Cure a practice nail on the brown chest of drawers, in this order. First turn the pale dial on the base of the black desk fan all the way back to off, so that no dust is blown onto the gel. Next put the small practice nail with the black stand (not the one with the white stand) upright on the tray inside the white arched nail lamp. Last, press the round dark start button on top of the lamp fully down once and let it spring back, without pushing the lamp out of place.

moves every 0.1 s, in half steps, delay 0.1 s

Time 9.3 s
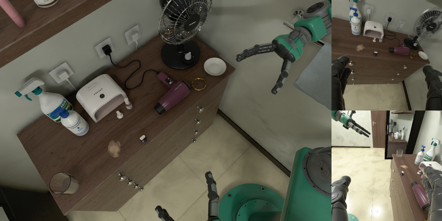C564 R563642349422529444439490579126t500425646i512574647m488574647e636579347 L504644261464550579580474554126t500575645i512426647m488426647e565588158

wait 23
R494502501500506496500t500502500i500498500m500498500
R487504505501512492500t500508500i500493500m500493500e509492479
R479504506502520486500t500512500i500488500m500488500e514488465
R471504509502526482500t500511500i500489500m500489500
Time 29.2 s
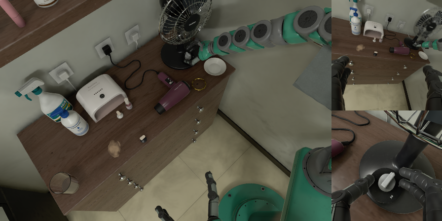C564 R515712427433566534528481594044t500469645i512530646m488530646e603625379 L504644261464550579580474554126t500575645i512426647m488426647e565588158

R511482489500512502500 L485518522496496502500t500492500i500508500m500508500
R521468478500522504500 L473534543494492503500t500488500i500512500m500512500
R528458465499528506500 L461546558489486505500t500489500i500511500m500511500
R531450445495530507500 L454556567489484507500t500491500i500511500m500511500
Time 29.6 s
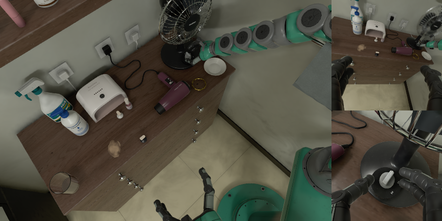C564 R518707423437565542540481590044t500469645i512530646m488530646e603616373 L499649267460552575578476558113t500566646i512436647m488436647e558584171

R531442431491532509500 L453562569489482509500t500493500i500511500m500511500
R527438425487532510500 L457566569491480509500t500495500i500511500m500511500
R525432426487530510500 L460568568491480511500t500495500i500511500m500511500
R523434428487528508500 L462570568492480513500t500494500i500511500m500511500
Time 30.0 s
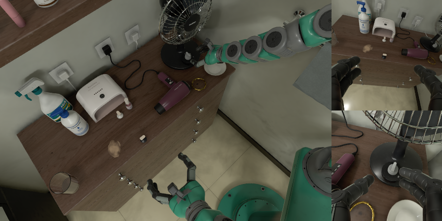C564 R525695409443564551560490579044t500469645i512530646m488530646e603600355 L489663281449556565572485568092t500557646i512448647m488448647e550583199

R520434436489528509500 L463572568492480513500t500492500i500511500m500511500
R512450451491522507500 L466576566494478513500t500491500i500512500m500512500
R506470466494514503500 L466578566494478513500t500491500i500512500m500512500
R502484484496506502500 L468578565494478513500t500491500i500512500m500512500e524564668
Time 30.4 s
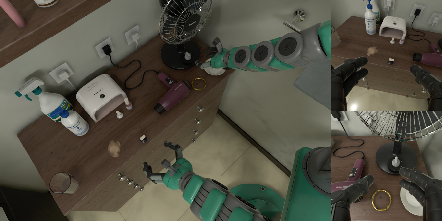C564 R529683397449564557574499568044t500469645i512530646m488530646e600589336 L481678295437555555562494578070t500549646i512461647m488461647e549590232

L468578565494478513500t500492500i500505500m500505500e530576665
L468576567494480513500t500491500i500505500m500505500e537586658
L465574568494480513500t500489500i500503500m500503500
L466574564495480511500t500496500i500501500m500501500
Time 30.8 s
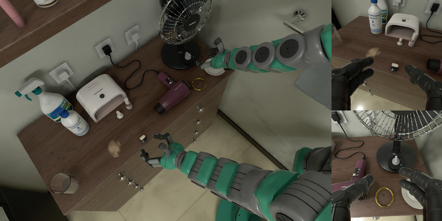C564 R529682396449565557575500566044t500469645i512530646m488530646e599588335 L473693309425551542550503586052t500538646i512469647m488469647e555607265

L468566561497482512500t500494499i500507499m500507499
L478552546497486510500i500501500m500501500
L488534531497492506500t500495499i500503499m500503499
L494520513t500488497i500507498m500507498
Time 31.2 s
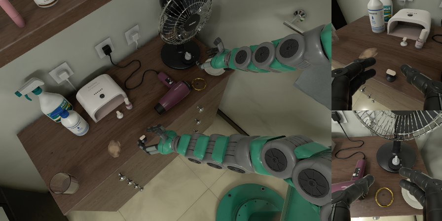C564 R529682396449565557575500566044t500469645i512530646m488530646e599588335 L467705320418547531539509591041t500532645i512473647m488473647e561624282

Lt500498500i500499500m500499500
hold
L500500500
L498504500t500501501i500499501m500499501
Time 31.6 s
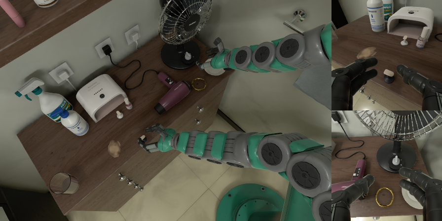C564 R529682396449565557575500566044t500469645i512530646m488530646e599588335 L467707321417547530539509592037t500528645i512474646m488474646e561625283

L494518503503500506500
L491534505505500513500i500501500m500501500
L489550507506500515500t500499500
L487560506506500517500
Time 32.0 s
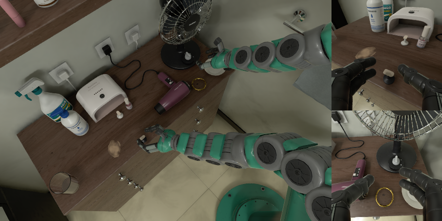C564 R529682396449565557575500566044t500469645i512530646m488530646e599588335 L465711322415542531538510592038t500528646i512473647m488473647e558633286

L489550505506500513500
L494536503503500506500e496548516
L498518502502500504500e501526508
Le500510502
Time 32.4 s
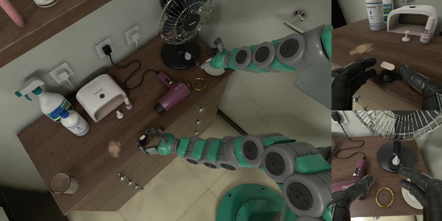C564 R529682396449565557575500566044t500469645i512530646m488530646e599588335 L463721323412535532538510592037t500528645i512474647m488474647e556643290

L500500498
hold
Lt500497500i500503500m500503500
Lt500495500i500505500m500505500
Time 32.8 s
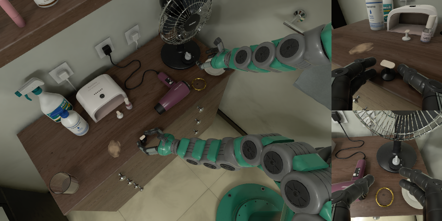C564 R529682396449565557575500567044t500469645i512530646m488530646e599588335 L463721323412534532538510592037t500528645i512474647m488474647e556643290

L498498500t500495500i500505500m500505500
Lt500495500i500505500m500505500
Lt500495500i500505500m500505500
Lt500495500i500505500m500505500
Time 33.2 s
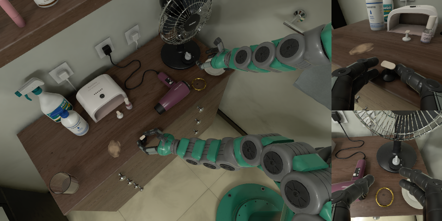C564 R529682396449565557575500566044t500469645i512530646m488530646e599588335 L463721323412534532538510592025t500522645i512479647m488479647e556643289

Lt500495500i500505500m500505500
Lt500495500i500505500m500505500
Lt500495500i500505500m500505500
Lt500498500i500505500m500505500
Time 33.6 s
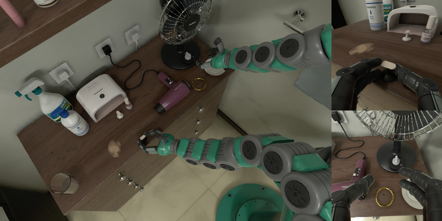C564 R529682396449565557575500567044t500469645i512530646m488530646e599588335 L463721323412534532538510592015t500516646i512484647m488485647e556643290

L500498500i500502499m500501499
L500486500t500495498i500504498m500503499
L496472502500500498500t500491496i500506497m500504498
L481458510500504498500t500490496i500507497m500505498
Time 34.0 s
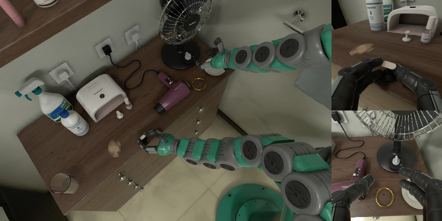C564 R529682396449565557575500567044t500469645i512530646m488530646e599588335 L463719323412534532538510592013t500516646i512485647m488487646e557641289

L461456519500508498500m500505498
L438470533500514496500i500508497m500505498
L418486542501520494500
L408496547501524494500i500509497
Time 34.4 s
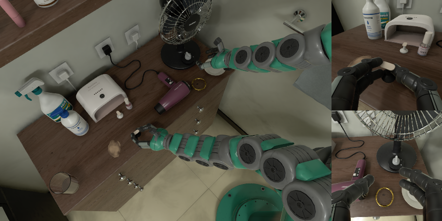C564 R529682396449565557575500567044t500469645i512530646m488530646e599588335 L453711328415536538544508589010t500514645i512485647m488488646e544636284

L408496547503524494500
L410494547505524495500
L416494542503524494500
L434496530502518496500
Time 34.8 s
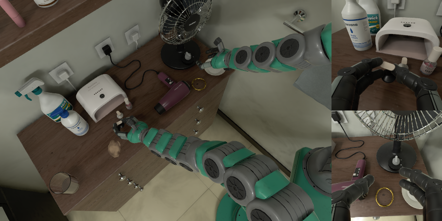C564 R529682396449565557575500566044t500469645i512530646m488530646e599588335 L436710338422538550556506583010t500514645i512485647m488488646e527637279

L456498517502512498500
L479500508
hold
Lt500495499i500507498m500501500
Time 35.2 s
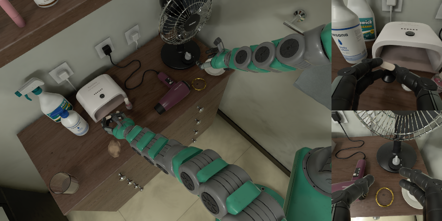C564 R529682396449565557575500566044t500469645i512530646m488530646e599588335 L426709342428539557563504578010t500514645i512485647m488488646e514640275

hold
hold
L500500500500502500500t500495498
L497502508
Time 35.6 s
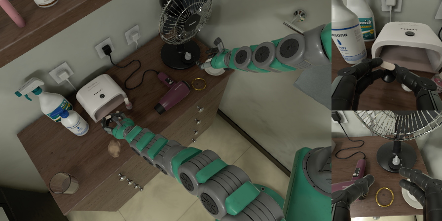C564 R529682396449565557575500567044t500469645i512530646m488530646e599588335 L426709342428539557563504577011t500514646i512485647m488488646e514640274

L494506517500502498500
L488512529
L483518538502502498500
L480518546t500494497i500508497m500503499
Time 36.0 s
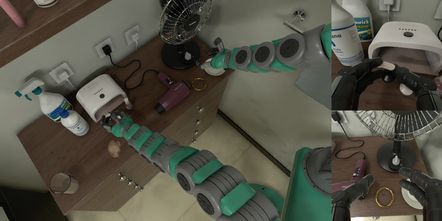C564 R529682396449565557575500566044t500469645i512530646m488530646e599588335 L424711347429540558564503576011t500514645i512485647m488488646e510644276

L478514548502502502500t500493497i500509497m500504499
L479520544
L477518541t500493497i500509496
L477518540
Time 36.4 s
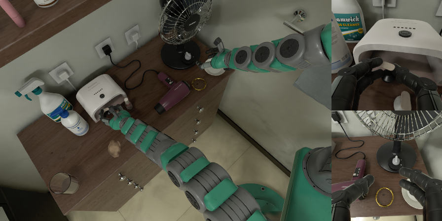C564 R529682396449565557575500566044t500469645i512530646m488530646e599588335 L419715357429539559565503576010t500514645i512485647m488488646e504651280

L482520536
L482510532
L487510523
L492506513
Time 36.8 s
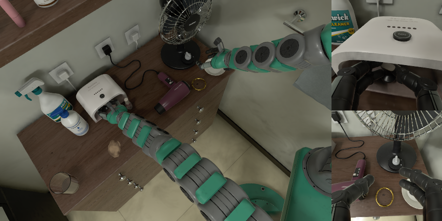C564 R529682396449565557575500566044t500469645i512530646m488530646e599588335 L415719364430539559565503576010t500514645i512485646m488488646e502658284

L497502506500500500500
hold
hold
L500502500t500495498i500506498m500503499
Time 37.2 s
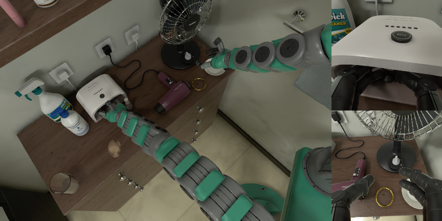C564 R529682396449565557575500566044t500469645i512530646m488530646e599588335 L415719365430539559565503576010t500514645i512486646m488488646e502659285

L500504500500498502500t500498500i500502500m500501500
Lt500501500i500499500m500499500
L500502500500500500500t500501500i500499500m500498500
L500502500t500502500i500498500m500498500
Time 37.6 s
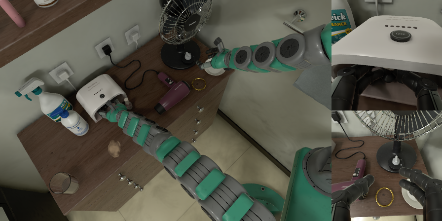C564 R529682396449565557575500567044t500469645i512530646m488530646e599588335 L415719365429539559565504576013t500515645i512484647m488488646e502659285

Lt500502499i500497499m500497500
L500502500t500506500i500494500m500492501
L500500498t500508500i500492500m500487500
L505494491t500507500m500488500
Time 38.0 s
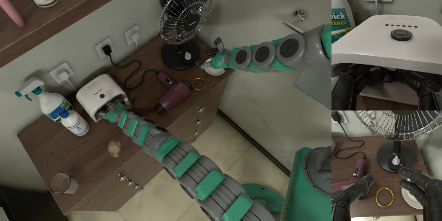C564 R529682396449565557575500567044t500469645i512530646m488530646e599588335 L415719365429539559565504576020t500519645i512481646m488483646e502659285

L513488479t500505500m500494500
L520480464m500499500
L528476451
L531476443
